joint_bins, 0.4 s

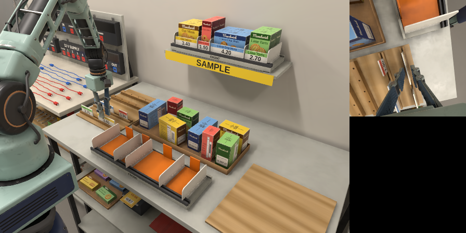R joints -25 51 11 91 -12 39 -49, 484 296 80, -1 0 -100, -100 -1 1, 22. Torso joints 438. Base. Camera -111 -559 665, 67 52 -52, 61 -79 -1

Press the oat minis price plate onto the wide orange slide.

126 141 126 121 126 122 129 41 128 128 128 128
